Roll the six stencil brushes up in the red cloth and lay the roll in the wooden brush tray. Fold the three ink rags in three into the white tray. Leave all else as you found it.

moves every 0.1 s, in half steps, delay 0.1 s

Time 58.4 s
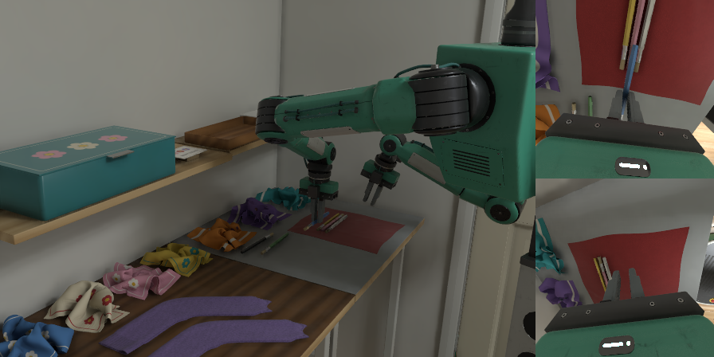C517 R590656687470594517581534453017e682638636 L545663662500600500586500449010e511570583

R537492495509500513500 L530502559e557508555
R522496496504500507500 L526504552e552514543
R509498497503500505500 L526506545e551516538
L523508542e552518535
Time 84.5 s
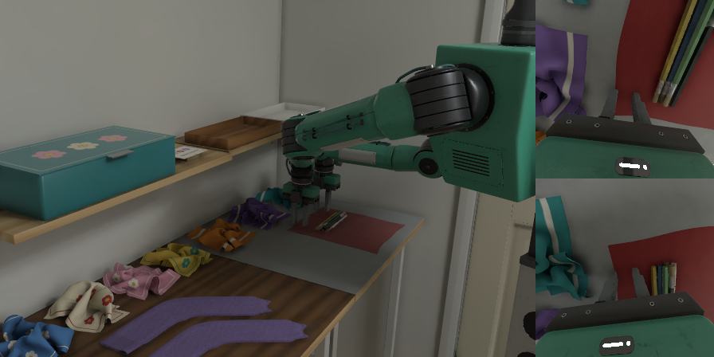C517 R551672711501600500587500450028e628609657 L531673677500600500587500450027e524581590

R501506496499500502500 L501506496
R501506498 L501508496
R502506499 L501506496
R503504497 L501504498
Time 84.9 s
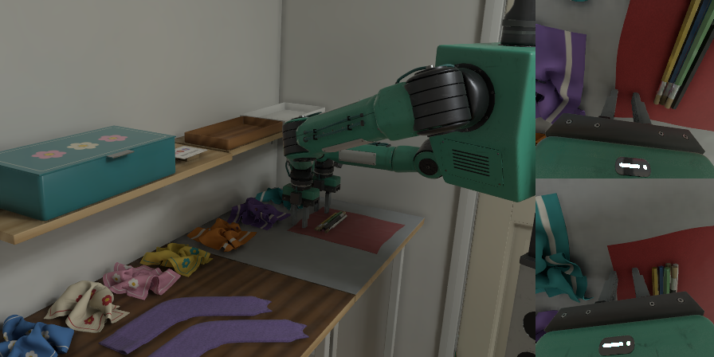C517 R551674711500600500587500450028e627609657 L531674677500600500587500450027e525583590

R503502497 L501502498
R502502499 L501504496
hold
hold
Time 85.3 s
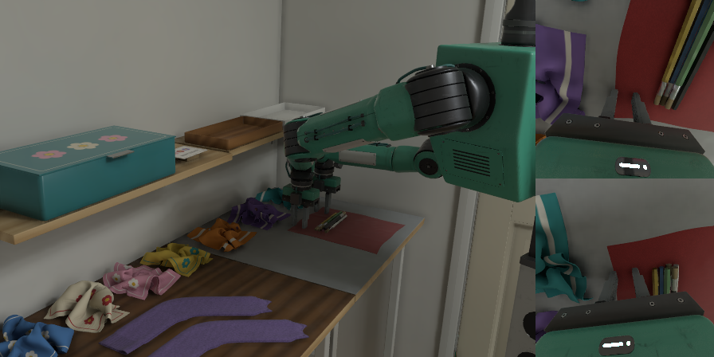C517 R551674710500600500587500450028e627609657 L531675677500600501587500450027e525583591

R503504497500502500495 L503504497498500499495
R505504497500502500490 L504504495
R506504495501500498490 L506504495500500500496
R507504496 L506506494500500500492
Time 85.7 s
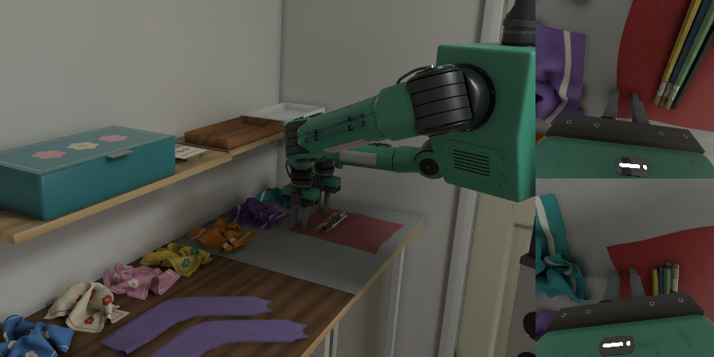C517 R551674710499600500586501449018e628610657 L531675677500600500587500450020e525583591

R508504494
R508504494498500499495 L506504494498500499497
hold
R507504496500500500497 L506504494500500500496
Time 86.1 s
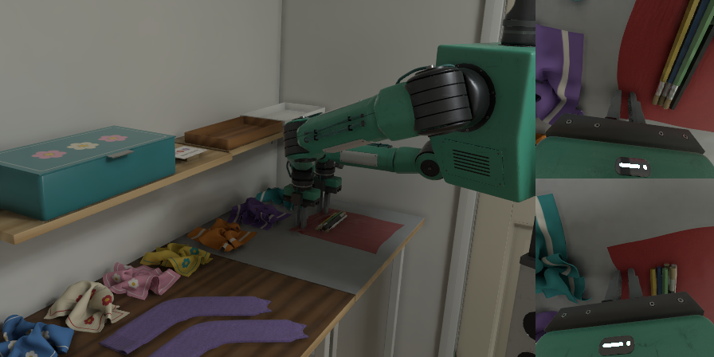C517 R552674710499600500586501450013e629611657 L532675677500600500587500450013e525583590

R508504494 L506506494
R508504494499500498497 L506504494500500500497e505500504
L506504494e506500506
R506504495500500500497 L506506495
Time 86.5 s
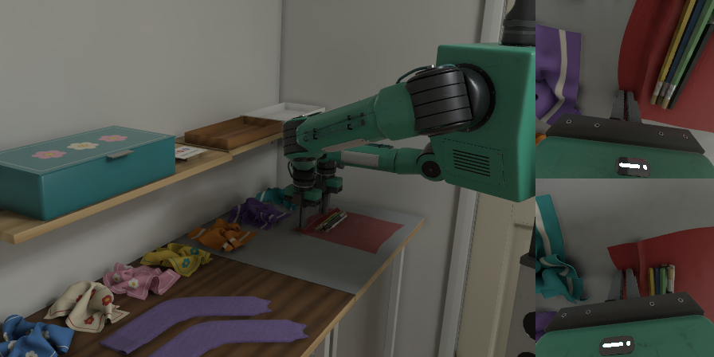C517 R553674710500600500586500450006e630611656 L533675676499600501587501450005e524582590

R507504496 L506506494
R507504496501500498507
hold
L504504495
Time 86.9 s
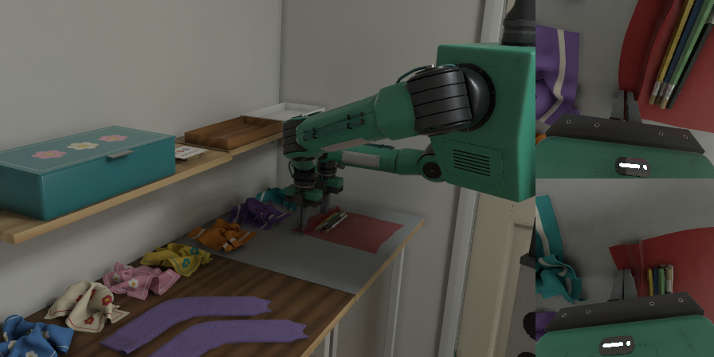C517 R553674709500600500586500450003e630612656 L533675676499600501587501450005e524582590

R503504497498500499495
hold
R503504497500500500500
hold
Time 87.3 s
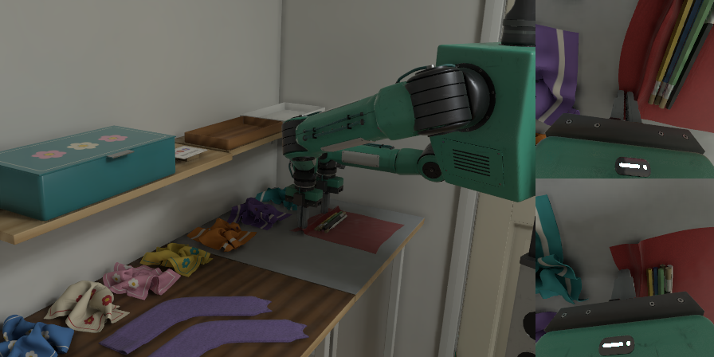C517 R553674709500600500586500450000e630612656 L533675676499600501587501450005e524582590

hold
hold
hold
hold
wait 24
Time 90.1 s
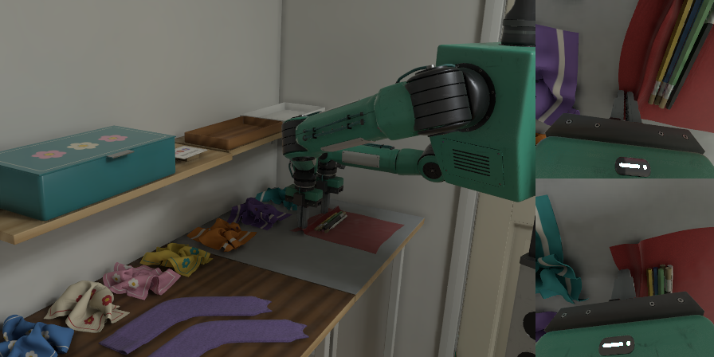C517 R553674709499600500586500450000e630612656 L533675676499600500587501450005e524582590

hold
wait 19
R503500497 L501502496
R503496497 L501498496499500498500
R502490499 L503492497499500498495
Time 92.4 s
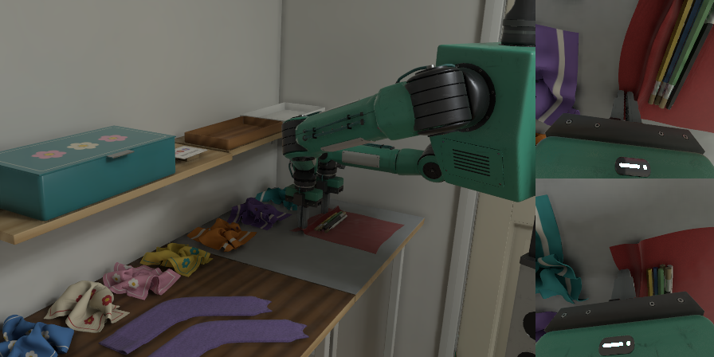C517 R553674709500600500586500450000e631612656 L533675676499600500587501450005e524582590

R502484499501500498510 L503486497500500500505
R502482499501500498509 L502482499
R501486498500500500525 L501484498500502500518
R501490498 L503490497
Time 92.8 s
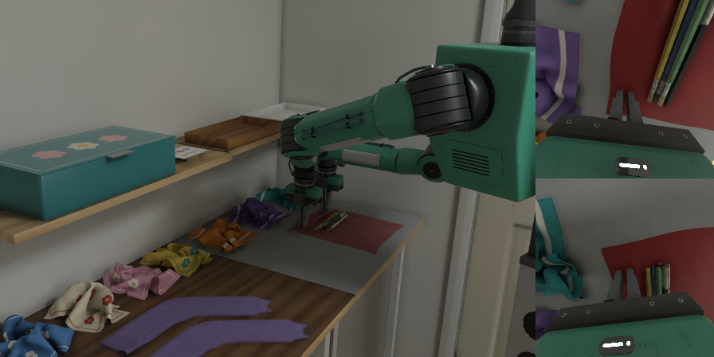C517 R554672709501600500586499450009e631612657 L533672676500600500587500450008e523581590

R501494498500500500530 L504494495498500499518
R501496498 L504496495
R501496498500500500507 L505496497500500500507
L503498497
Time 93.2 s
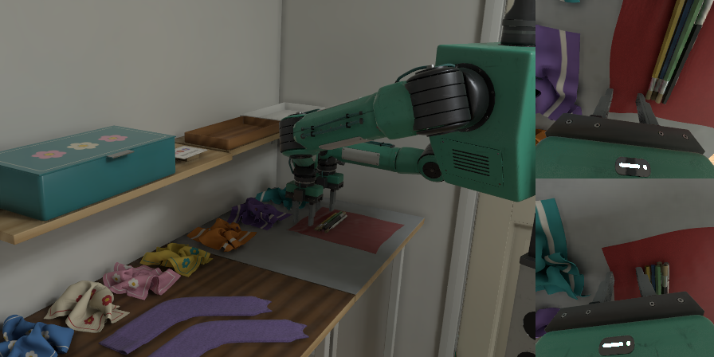C517 R553671709500600500586499450047e631612657 L534671675501600499586499450050e522580590

R501500498 L501502496
R501504498 L501504496
R501504496 L502504499
L501502498
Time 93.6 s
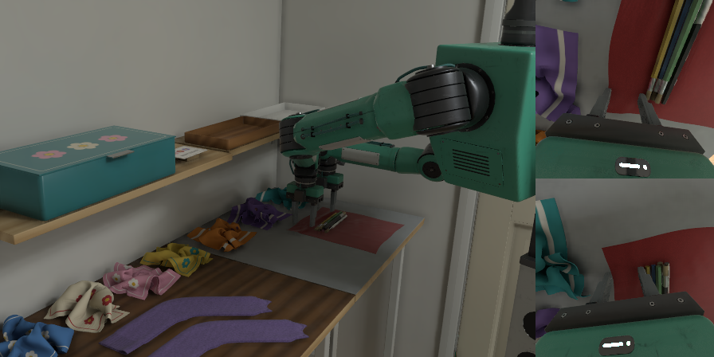C517 R553672709500600500586499450048e630612657 L534672675501600499586499450050e522581589

R502500499
hold
hold
R501498498 L501500498
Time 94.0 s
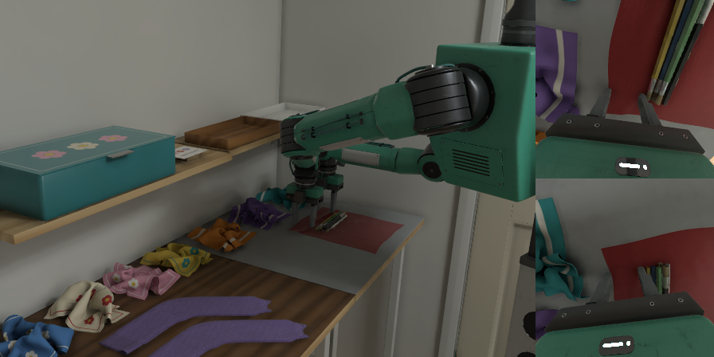C517 R553672709500600500586499450048e631612657 L534672675501600499586499450050e523581590

R501502496 L501502498502500501500
R501504496 L502504499
R501506496 L501506498
R501506498502498501500 L501506498
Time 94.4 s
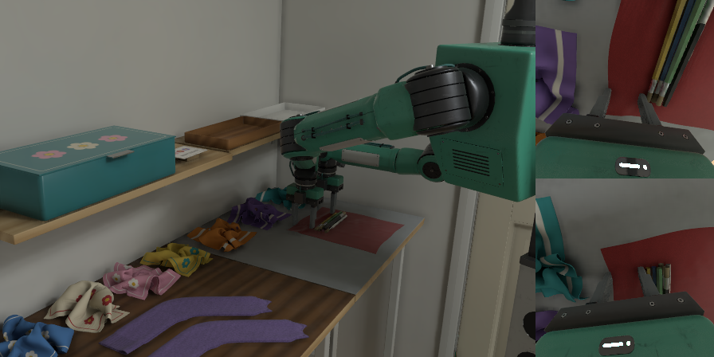C517 R553673709500600500586499450048e630612657 L534673675500600500586500450050e523581589

R501504498 L501506496
R501502496
R501500496 L501502496
L501502498
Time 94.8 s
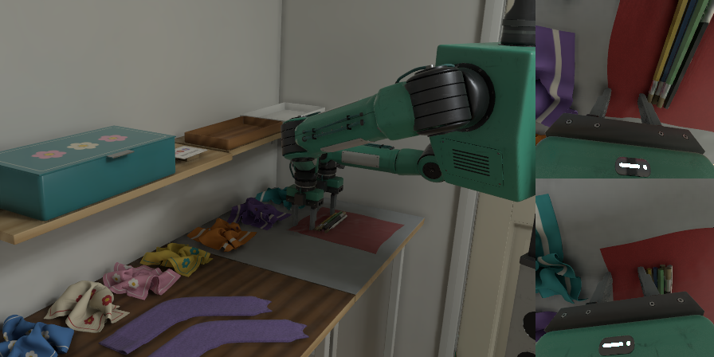C517 R553674709500600500587500450048e630612656 L534675675500600500586500450050e523582590

R502500499500500500493 L501502498500498500492
R503500497 L503502497
R506500495500500500490 L506502495500500500490
R506500495 L506502494
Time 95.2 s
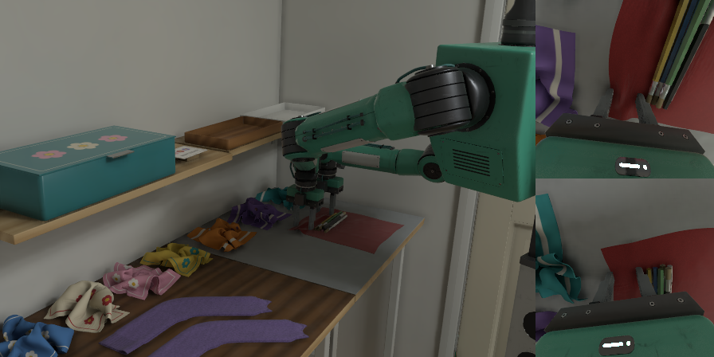C517 R553674709500600501587500450037e631612656 L534675675500600500587500450039e524582590

R506500495500500500495 L506502494500500500494
R507500496 L506502494
R507500496498500499495 L506502494500500500495
R506500495 L506502494
